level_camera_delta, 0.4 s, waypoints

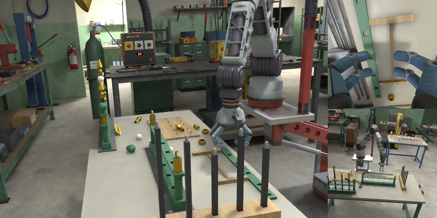R 212 416 965, 0 100 -1, -99 -1 -12, 43, tips 18 -31 133, 18 29 130, -18 30 130, -18 -29 130. Base. Camera 505, -1 26 96, 100 5 0

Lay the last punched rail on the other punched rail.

R537538540500493499497t500501500i500496499m500495499r500504499 B500500500
